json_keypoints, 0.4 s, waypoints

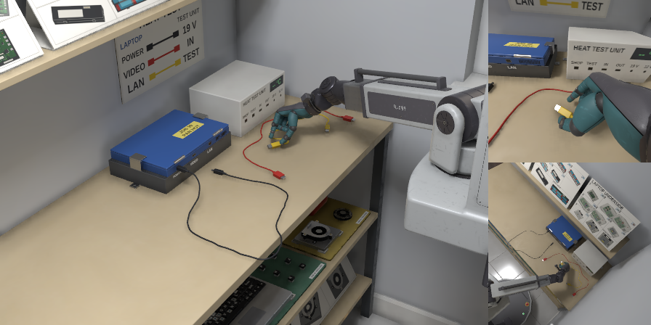R 665 -158 35, 17 53 -83, 95 -30 0, 16, tips 15 23 122, 15 72 123, 6 35 84, -9 31 78, -18 32 69. Base. Camera -300 1497 1074, 47 -72 -51, -84 -54 -2
{"arm": {"points": [644.3, -221.7, 134.7, 647.8, -152.8, 34.8, 682.2, -163.7, 35.0], "thumb": [14.9, 22.7, 122.0], "index": [15.1, 72.2, 123.2], "middle": [6.4, 35.5, 84.0], "ring": [-8.5, 31.3, 77.9], "little": [-17.8, 31.9, 69.4]}, "base": [0.0, 0.0, 0.000]}

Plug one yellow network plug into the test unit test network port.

{"arm": {"points": [627.1, -227.3, 110.4, 649.8, -151.1, 18.7, 681.2, -168.7, 18.9], "thumb": [15.0, 23.0, 121.3], "index": [15.0, 72.1, 123.5], "middle": [6.5, 36.3, 86.5], "ring": [-8.6, 31.1, 76.9], "little": [-17.7, 32.5, 70.6]}}
